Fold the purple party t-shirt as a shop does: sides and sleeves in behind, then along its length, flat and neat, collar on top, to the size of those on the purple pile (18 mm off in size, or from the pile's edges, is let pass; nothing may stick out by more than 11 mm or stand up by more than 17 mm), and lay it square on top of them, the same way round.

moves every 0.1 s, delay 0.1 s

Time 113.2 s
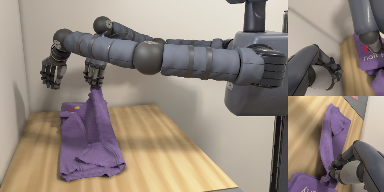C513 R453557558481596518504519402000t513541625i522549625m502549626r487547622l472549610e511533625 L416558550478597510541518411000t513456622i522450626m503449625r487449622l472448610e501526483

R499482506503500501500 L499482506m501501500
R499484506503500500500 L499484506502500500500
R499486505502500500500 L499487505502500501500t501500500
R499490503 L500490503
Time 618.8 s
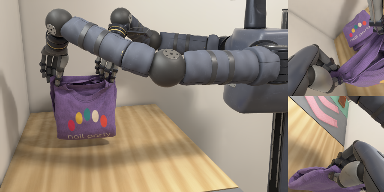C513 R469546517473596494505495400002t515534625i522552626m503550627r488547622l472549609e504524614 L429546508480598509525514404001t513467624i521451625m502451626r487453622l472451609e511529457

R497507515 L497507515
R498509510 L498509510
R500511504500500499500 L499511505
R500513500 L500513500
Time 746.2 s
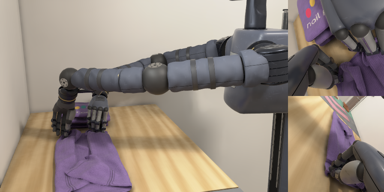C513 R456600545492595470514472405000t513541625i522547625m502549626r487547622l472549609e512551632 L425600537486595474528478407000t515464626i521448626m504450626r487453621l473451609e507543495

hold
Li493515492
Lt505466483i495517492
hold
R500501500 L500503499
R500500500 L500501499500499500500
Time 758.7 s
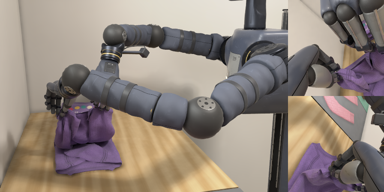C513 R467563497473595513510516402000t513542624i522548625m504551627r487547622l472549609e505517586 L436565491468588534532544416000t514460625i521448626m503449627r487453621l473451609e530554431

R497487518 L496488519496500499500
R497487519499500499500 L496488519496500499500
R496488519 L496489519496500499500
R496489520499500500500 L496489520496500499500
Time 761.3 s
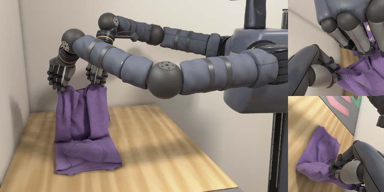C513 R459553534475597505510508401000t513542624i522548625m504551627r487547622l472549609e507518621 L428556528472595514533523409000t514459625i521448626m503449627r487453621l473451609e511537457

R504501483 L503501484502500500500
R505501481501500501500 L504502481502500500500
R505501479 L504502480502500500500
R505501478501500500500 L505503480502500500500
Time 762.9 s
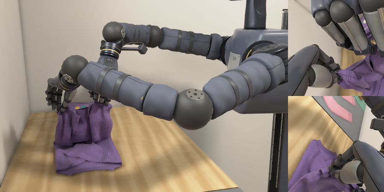C513 R466562502473596511510514401000t513542624i522548625m504551627r487547622l472549609e504518594 L434566499469591528533538414000t514460625i521448626m503449627r487453621l473451609e525551435

R503516486e500504486 L503515487504500500500
R504517487e500503487 L503515487504500501500
R503518488501500500500 L503516488504500501500
R503518488 L502516489503500501500
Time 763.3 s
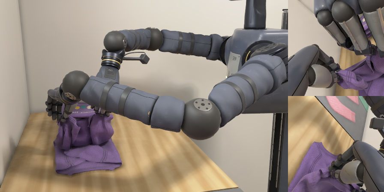C513 R467569497472595512509515402000t513542624i522548625m504551627r487547622l472549609e504520588 L435572494469589533533543416000t514460625i521448626m503449627r487453621l473451609e529556432

R502517489 L502516489503500501500
R502518489 L502516490504500501500
R502518489501500501500 L502516491504500500500
R503516490e501516490 L502514492503500500500
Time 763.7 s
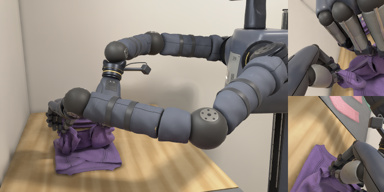C513 R468576492472595513509516402000t513542624i522548625m504551627r487547622l472549609e505524583 L437579489467587538532548418000t514460625i521448626m503449627r487453621l473451609e533561431

R502514493e500515492 L502512493
R501510496e500509494 L501509495501500500500
R501506497500500500500 L501506497501500500500
hold
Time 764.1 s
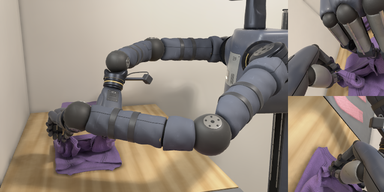C513 R469584488472595514509517402000t513542624i522548625m504551627r487547622l472549609e505529579 L437585485467585541531551420000t514460625i521448626m503449627r487453621l473451609e535564431

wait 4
R500500500
hold
hold
hold
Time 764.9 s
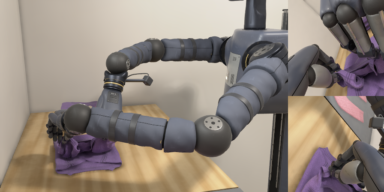C513 R470584488472595514509517402000t513542624i522548625m504551627r487547622l472549609e505530579 L437585485467585542531551420000t514460625i521448626m503449627r487453621l473451609e535565431

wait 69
R500500499 L500500499501500501500
R501501498501500500500 L500501497502500501500
R502502496 L501502494502500500500
R502503495501500501500 L502503493503500500500e503500497
R501504495 L502504491503500500500
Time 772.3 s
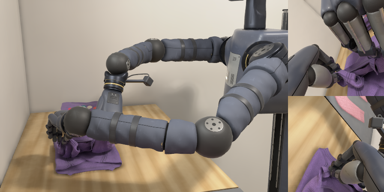C513 R470585487472595515509518402000t513542624i522548625m504551627r487547622l472549609e506530577 L437586484466584543531553421000t514460625i521448626m503449627r487453621l473451609e535565431

R501505494 L502505490504500501500
R502506493501500501500 L502505491504500501500
R502506493 L502505491504500500500
R502505493 L502505491504501500500
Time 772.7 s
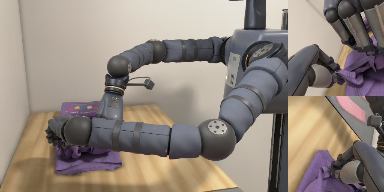C513 R470587484471594516509519402000t513542624i522548625m504551627r487547622l472549609e506531574 L438588480465581548530558424000t514460625i521448626m503449627r487453621l473451609e537567430

R502505494501500501500e502507493 L502506491504501500500
R501506494e503510492 L502506491504500500500e500503501
R501507494e503510492 L502506492504500500500e502504502
R501506495 L501506493503500501500e501504502
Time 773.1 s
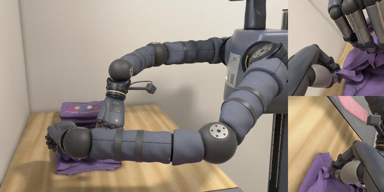C513 R471590481470594517509520403000t513542624i522548625m504551627r487547622l472549609e508534571 L439590476466578553530562428000t514460625i521448626m503449627r487453621l473451609e538569431

R501505496501500500500 L501506494503501500500
R501504497 L501504496502501500500
R501503498 L501502497
L501501499501500500500
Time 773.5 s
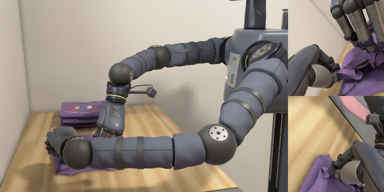C513 R471592479470594518509521403000t513542624i522548625m504551627r487547622l472549609e509536568 L440592474466575557529566430000t514460625i521448626m503449627r487453621l473451609e538570432

L500500500
hold
hold
hold
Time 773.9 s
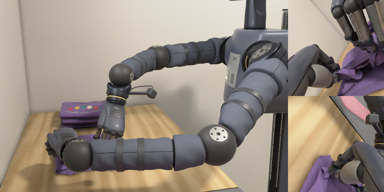C513 R471592479470594518509521403000t513542624i522548625m504551627r487547622l472549609e509536568 L440593474466574557529566431000t514460625i521448626m503449627r487453621l473451609e538570432

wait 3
L500500500
R501502500 L500502499
R501504499500499500500 L501504499
R501505499 L501506499499500500500
R501504499 L500505499
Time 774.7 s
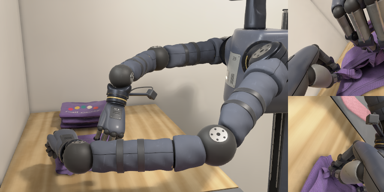C513 R472593479470594518510521403000t513542624i522548625m504551627r487547622l472549609e509537568 L440594473466575557529566431000t514460625i521448626m503449627r487453621l473451609e538571432

R500503500 L500503499
hold
hold
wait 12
R500500499499500500500 L501500499
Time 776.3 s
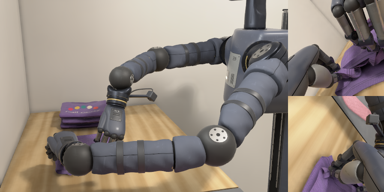C513 R472594479470594518510521403000t513542624i522548625m504551627r487547622l472549609e509537567 L440595473466575557529566430000t514460625i521448626m503449627r487453621l473451609e538571432

R501500498t503509497i498498499m500498498r500505501l499505501 L501500498t502490496i500504498m501502498r500495501l498496500
R501500496499500500500t502495499i500510501m500509499r499513501l499512501 L501500496t501503499i500493500m501490500r499486501l498485501
R501500495498500500500t502486500i499513500m500512499r500515501l500519501 L501499495500500499500t501512500i500486500m501485499r500485501l499482500
R501500495497500500500t502484500i499516499m500512499r501510499l500514500 L502499494t501515500i500485501m501486499r501491499l502490500
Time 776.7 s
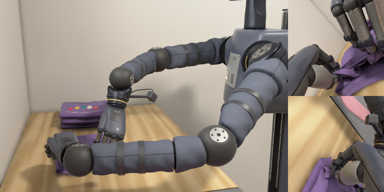C513 R472594478470594516510520402000t514540624i522554626m504556626r487556622l471557610e509538567 L440595471466575557529566431001t515460624i521445626m504444626r487443622l471441610e538571432

R502499495497500500500m500509500r501508499l501506499 L502499493t500511500i500491500r501492499l501494499
R502499494497500499500t500496500i500506500r500506499l501503499 L502499493t500504500l501496499
R501499493497500499500m500502500r500504500 L501498493499500500500
R501498494 L501498493
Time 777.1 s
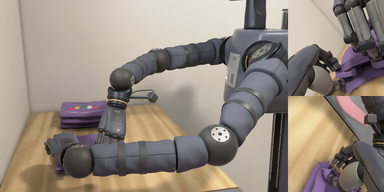C513 R473594475471595512510515402026t515526624i521567625m504567625r487567621l472568609e509539567 L441595469467575557530566430025t515473624i521433626m504433625r487433621l473431609e539570431

R502498494498500500500 L502497493499500500500
R502497495497500500500 L502497493498500500500
R502497496497500499500 L501496494497500499500
R501496497498500499500 L500495495497500499500
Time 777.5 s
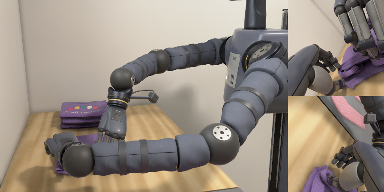C513 R473593472471595508510512401026t515527624i521567625m504567625r488567621l472569609e510539566 L442594465467577555530564429025t515473625i521433626m504433625r487433621l473430609e539569430

R501495496498500500500 L500495494497500499500
R502494497498500500500 L501494494496500499500
R502493498498500500500 L501493496496500499500
R501493499498500500500 L500493498496500499500
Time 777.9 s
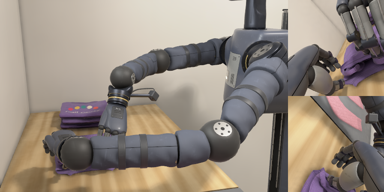C513 R474591471472596506510509401026t515527624i521567625m504567625r488567621l472569609e510539566 L442591463468580551531559426025t515473625i521433626m504433625r487433621l473430609e539567429

R501493500498500499500 L500493499496500499500
R501493500 L500492500495500499500
R501493501499500500500 L499493500494501498500
R501493501499500500500 L499492501494501498500
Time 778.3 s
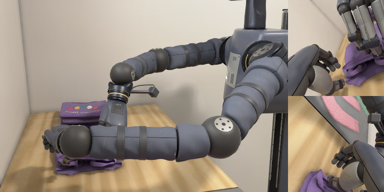C513 R474588470473596504510506401026t515527624i521567625m504567625r488567621l472569609e509538567 L442588462470584545532554422025t515473625i521433626m504433625r487433621l473430609e539564427

R500493502499500500500 L499492501494500498500
R500493502499500500500 L499492501494500498500
R501492502499500500500 L499491501494501498500
R501493503 L499492501495501498500
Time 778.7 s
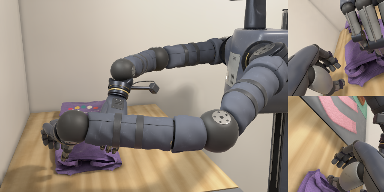C513 R474586471473596502510505401026t515527624i521567625m504567625r488567621l472569609e509537568 L441586462472588538533546418025t515473625i521433626m504433625r487433621l473430609e537560427

R501494503499500499500e498495504 L498493501496500498500
R500495502 L499495501497500499500
R500497502 L499497501498500499500
hold
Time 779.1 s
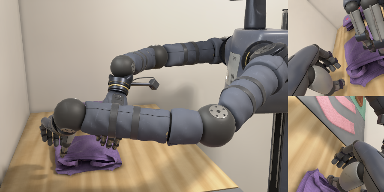C513 R475583472473596501510504401026t515527624i521567625m504567625r488567621l472569609e508536570 L441583462475591533533540414025t515473625i521433626m504433625r487433621l473430609e535557427

R500499500
R500499500
hold
B500500501
B500500510
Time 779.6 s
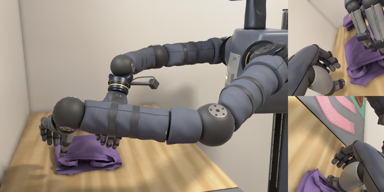C513 R475583472473596501510504401026t515527624i521567625m504567625r488567621l472569609e508535570 L441583462476591532534539414025t515473625i521433626m504433625r487433621l473430609e535557427

B500500523
R501500499 L501500498 B500500530
R502500498 B500500523
R501500500 L501500500
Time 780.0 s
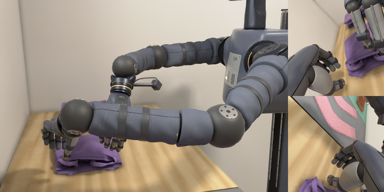C513 R479583465473596500515504401026t515527624i521567625m504567625r488567621l472569609e506535565 L445583453474591531538539416025t515473625i521433626m504433625r487433621l473430609e541557423

hold
hold
hold
hold
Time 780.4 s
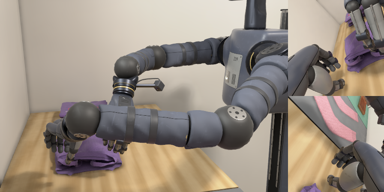C513 R480583464473596499517504401026t515527624i521567625m504567625r488567621l472569609e506535564 L447583451473591530540539417025t515473625i521433626m504433625r487433621l473430609e544557422

hold
hold
hold
R500501501t500501500i500501500r500498500l500498500 L499500502499501500500t500505500i500495500m500495500r500495500l500495500
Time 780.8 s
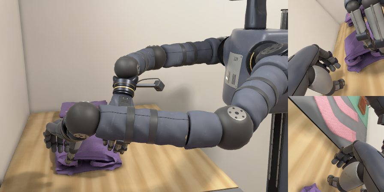C513 R480583463473596499517504401026t515527624i521567625m504567625r488567621l472569609e506535564 L447583451473591531539539417025t515473625i521433626m504433625r487433621l473430609e544557422

R500502503501500500500t501507499i500498500m500498500 L498501504498501499500
R499503505502500500500t500502500m500497500r500498500 L496503508498502499500r500496500
R498504507502501500500t500505499m500498499 L495504511497502499500t500502500
R497505507502501500500t501511497i500494499m500497499 L494504513496503498500
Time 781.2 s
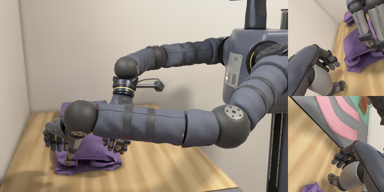C513 R480584464473596501517505402020t515531624i521566625m504566625r488565621l472567609e506536564 L446583452475592529538537415034t515478625i521428626m504428626r487428622l473426609e542556424

R497506508503500500500t500501500i500499500m500499500 L494503514495503498500
R497507509503500500500t500503500i500498500m500498500 L493504514495503498500
R497507509503501500500t499492502i500502501m500501501 L493505514495504498500
R498506509503501500500 L493504515495504498500
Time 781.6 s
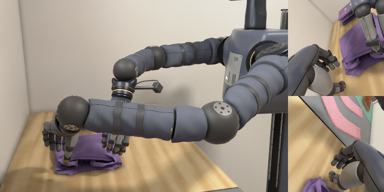C513 R479586468473596504516509402013t515535623i521563625m504563625r488565621l472567609e505536566 L443585458479595524535530412035t515478625i521428626m504428626r487427622l473426609e537555428

R498506509503500500500t500495501 L493504515495503498500
R498506509503500500500 L493504514495503498500
R498506508503501499500 L494505514495503498500
R498506507503501499500 L494504512496503498500
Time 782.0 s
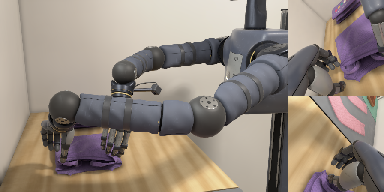C513 R477589472473596509515513402020t515529624i521564626m504564626r488565621l472567609e505537567 L440588464483597518531523408035t515478625i521428626m504428626r487427622l473426609e531553433

R498505506503500500500 L495503510497503498500
R499504505 L496502508497502499500
R499502504501500500500 L498502506
R500501502 L499501503499500500500
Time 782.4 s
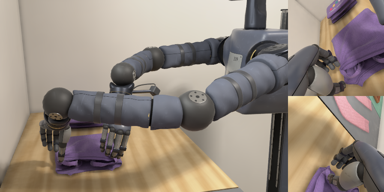C513 R477591474474596513515517403020t515529624i521564626m504564626r488565621l472567609e504537568 L438589468486598514528518406035t515478625i521428626m504428626r487427622l473426609e526552439

hold
hold
hold
R500501500 L501501500
R500502500 L501502500
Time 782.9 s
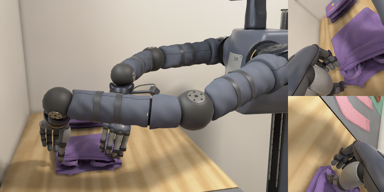C513 R477591475474596513515517403020t515529624i521564626m504564626r488565621l472567609e504537568 L438590469486598513528516405035t515478625i521428626m504428626r487427622l473426609e526552439

R500503500 L500504500
R500505500 L500506500
R500506500 L500508500
R499506500500501500500 L500508500
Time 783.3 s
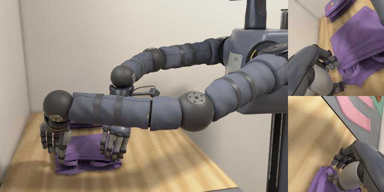C513 R477593475474596513515517403020t515529624i521564626m504564626r488565621l472567609e504538568 L438592469486598513528516405035t515478625i521428626m504428626r487427622l473426609e526552439

R499506500 L501508500
R499507500 L501508500500501500500
R499507500 L500508500
R500507500 L500508500
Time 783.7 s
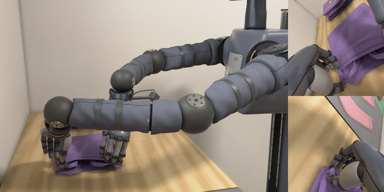C513 R476596475474596513514517403020t515529624i521564626m504564626r488565621l472567609e505540567 L438595468486598513528516405035t515478625i521428626m504428626r487427622l473426609e526554440

R500506500 L501508500
R500505500 L501507500
R500503500 L500505500
R500502500 L500503500
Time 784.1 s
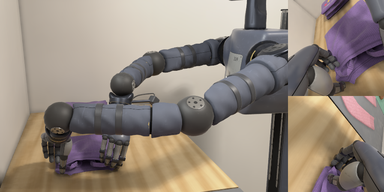C513 R476599475474596513514517402020t515529624i521564626m504564626r488565621l472567609e505541567 L438599469486598513527516405035t515478625i521428626m504428626r487427622l473426609e526555440

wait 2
R500500500
hold
Li500500499
R500501501 L500501500
R500502501 L499503500
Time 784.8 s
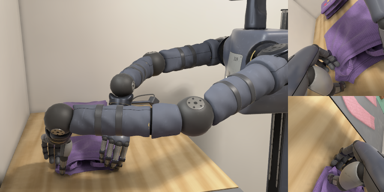C513 R476599475474596513514517402020t515529624i521564626m504564626r488565621l472567609e505542567 L438599469486598513527516405036t515478625i521428625m504428626r487427622l473426609e526556440

R499502500 L499504501
R499502500 L500504501
L500503500
R500503501i500501500 L500503500i501500501
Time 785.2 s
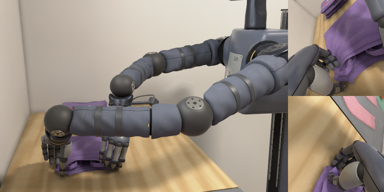C513 R476600475474596513514517402020t515529624i521564625m504564626r488565621l472567609e505542567 L438600469486598513527516405036t515478625i521428625m504428625r487427622l473426609e526556441

R499503501 L499504500
R499503501
R499504501501500500500
Ri500501500
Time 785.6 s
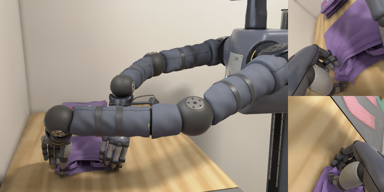C513 R476600475474596513514517402020t515529624i521564625m504564626r488565621l472567609e505542567 L438600469486598513527516405035t515478624i522428625m504428625r487427622l473426609e526556441

Lt500501500
Ri501502501 Li499500500
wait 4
Ri500503501
hold
Lt500501500
Ri501503501
Li501500500
L500504500
hold
hold
Li500499500
Rt500502500i500500501m500497500r500498500l500497500 Lt500499500i500502500m500503500r500502500l500503500
R499504501503500500500t500505500i500496500m500494500r500495500l500495500 L500504500502500500500t500496500i500505500m500505500r500505500l500505500
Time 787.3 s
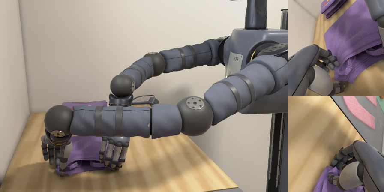C513 R476600475474596513514517402020t515529624i521564625m504564626r488565621l472567609e505542567 L438600469486598513527516405036t515479624i521428625m504428625r487427622l473426609e526556441

R499505502506500501500i500495500l500494500 L500504501503500500500m500505500r500505500l500505500
R498505503508500502500t500504500i500494500m500494500r500495500l500494500 L499504500503500500500t500496500i500505500m500506500r500505500l500505500
R498505504508500502500t500504500i500496500m500494500r500495500l500494500 L499504501504500500500t501496500i500505500m500506500r500505500l500505500
R498504504507500501500t500504500i500496500m500494499r500495500l500494500 L500505501504500500500t500496500i500505500m500506500r500505500l500505500
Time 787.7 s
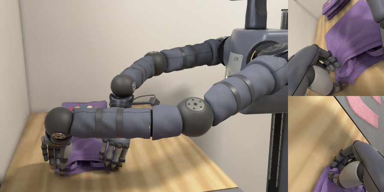C513 R476600475473595518514522403010t515533624i521559625m504559626r488560622l472562609e506541564 L438600469486598516527519406029t515476624i521431625m504433626r487432622l473431609e526557441

R498504504507500501500t500505500i500496500m500494499r500495500l500494500 L500505501505500501500t500496500i500506500m500506500r500505500l500505500
R498504503t500505500m500494500r500495500l501494500 L500505501506500501500t500496501i500506500m500506500r500505500l500504500
R498504502t500506500i500496500m500495500r500495500l501494500 L499505501507500501500t501496500i500506499m500506499r500505500l500504500
Rm500495500r500495500 L499506501507500501500t501496500i500507499m500506499r500505500l500504500
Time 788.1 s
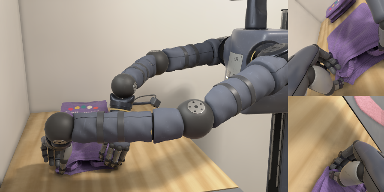C513 R475600477471592526513531406001t515536625i521552625m504552625r487554622l472554610e508540561 L438600469484596522527526407018t514471624i521437626m504440626r487439622l472437609e526558442

R498505503t500503499i500495499r500495500 L499507502508500501500t501495500i500506500m500506500r500505500l500504500
Rt501515495i500495498m501495497 L500506502508501501500m500505500r500505500l500504500
Rt503528489i499489495m501492495 L500506502507501501500t501496501i500506500m500505500r500505500l500505500
R497505503t504539482i498483492m501489494 Lt501496500i500507499m500506499r500505500l500505500
